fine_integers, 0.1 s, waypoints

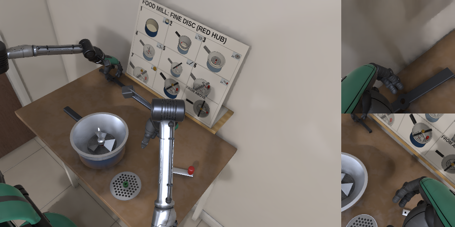R 468 -188 219, -33 15 -93, 91 33 -26, 40, tips 15 19 124, 24 74 125, 7 74 126, -10 40 66, -22 39 60. L 719 290 24, 0 0 -100, -100 1 0, 39, tips 15 -20 124, 23 -74 125, 7 -74 125, -10 -40 66, -21 -39 60. Base. Camera 152 -478 804, 55 39 -74, 65 -75 10
46815,-18772,21908,-16290,-22520,1005,3990,1465,1936,12443,2411,7411,12542,655,7442,12551,-976,4020,6606,-2164,3938,5965,71941,29020,2422,22132,-22265,-49,3863,1526,-2012,12404,2344,-7384,12504,656,-7365,12466,-974,-4016,6564,-2131,-3912,5978,0,0,0

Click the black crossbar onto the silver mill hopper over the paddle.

46802,-18778,21921,-16211,-22595,1007,3975,1484,2003,12456,2408,7356,12540,653,7397,12547,-983,4045,6543,-2152,3982,5930,71894,28952,1575,22132,-22280,-29,3834,1549,-2001,12403,2342,-7388,12501,653,-7370,12463,-978,-3982,6546,-2071,-3860,5995,-16,79,-7
